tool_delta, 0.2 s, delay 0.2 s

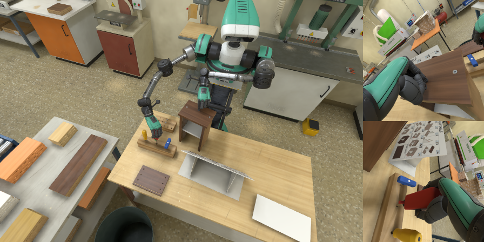R -141 1005 652, -15 97 -21, 74 -3 -67, 35, tips 16 22 124, 22 76 126, 5 68 125, -12 63 121, -27 66 109. L 139 874 759, -3 95 -30, 8 30 95, 0, tips 21 -44 80, 17 -51 125, 6 -44 75, -10 -40 66, -22 -39 60. Base. Camera 1209, 2 80 60, 100 -3 0

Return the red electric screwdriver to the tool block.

R509498531501501500485t501514498i499486498m499497499r500500500l500500500 L500501502499500500500t501500500i500499499m500500500r500500500l500500500 B500500500
